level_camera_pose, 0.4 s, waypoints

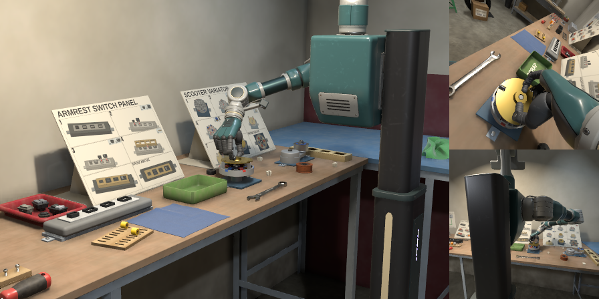R 32 442 1923, 11 99 -11, -46 -4 -89, 13, tips 23 27 108, 24 64 109, 6 45 62, -10 43 56, -22 42 51. Base. Camera 515, 0 21 98, 100 0 0
R508610731511599489454496411013t500500500i500500500m500500500r500500500l500500500 B500500500

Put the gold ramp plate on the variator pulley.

R509611730511599489455496411000t499514493i497483489l501499501
